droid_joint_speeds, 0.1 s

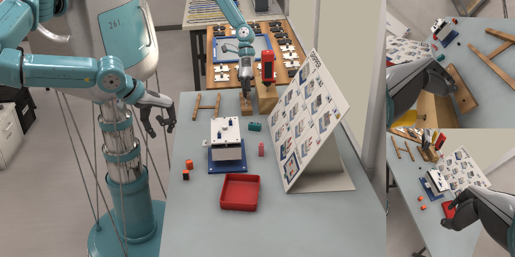R joints 69 70 -87 115 84 -40 -14, 411 -248 1018, 0 0 -100, 57 82 0, 17, tips 15 24 124, 15 69 125, 7 44 74. L joints 41 68 -83 87 120 -26 -76, 363 348 846, 0 0 -100, -50 87 0, 0, tips 15 -38 124, 16 -59 125, 6 -44 71. Torso joints 436. Base. Camera 1036 -1015 1599, -49 71 -51, 85 52 -9

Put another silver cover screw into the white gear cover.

[0.00, 0.00, 0.00, 0.00, 0.00, 0.00, 0.00, 0.82, 0.000, 0.000, 0.000, 0.000, 0.000, 0.000, 0.000, 0.000, 0.000, 0.39, 0.15, -0.40, 0.21, 0.05, 0.06, 0.11, 1.00, 0.000, 0.000, 0.000, 0.000, 0.000, 0.000, 0.000, 0.000, 0.000, -0.001, 0.000, 0.000, 0.00]
